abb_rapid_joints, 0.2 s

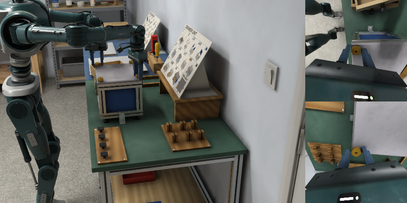R joints 95 42 -101 75 95 -84 -166, 555 -275 1055, 0 0 -100, -32 95 0, 37. L joints 80 8 -82 99 81 -99 166, 375 -45 1055, 0 1 -100, 97 -24 0, 37. Torso joints 502. Base. Camera 318 -1897 1641, 17 90 -41, 98 -19 -2
T_ROB_R: MoveAbsJ [94.7,41.7,-100.5,75.2,95.3,-84.0,-165.8], vmax, fine, tool0;
T_ROB_R: g_MoveTo 37.1;
T_ROB_L: MoveAbsJ [79.5,7.8,-81.8,99.0,80.9,-98.6,166.0], vmax, fine, tool0;
T_ROB_L: g_MoveTo 36.7;
Set_torso [501.6];
Set_base [0.0,0.0,0.0];

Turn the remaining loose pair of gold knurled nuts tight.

T_ROB_R: MoveAbsJ [94.6,41.7,-100.4,75.2,95.2,-84.0,-166.9], vmax, fine, tool0;
T_ROB_L: MoveAbsJ [79.5,7.8,-81.7,99.0,80.8,-98.6,167.3], vmax, fine, tool0;
Set_base [-0.1,0.1,0.0];
